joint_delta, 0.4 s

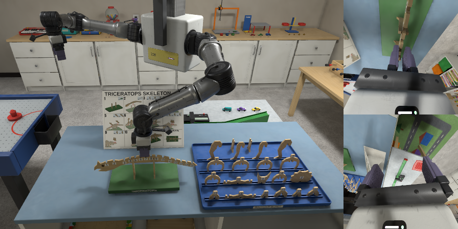R joints 106 68 -90 108 -80 102 -116, 463 -389 420, 0 0 -100, -40 -91 0, 94. L joints 89 41 -112 87 91 -67 -6, 576 259 161, 1 -1 -100, 79 62 0, 13. Torso joints 454. Base. Camera 1126 765 813, -70 -47 -53, -56 83 0

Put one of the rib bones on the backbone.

L530618483591487493469510 B500500500
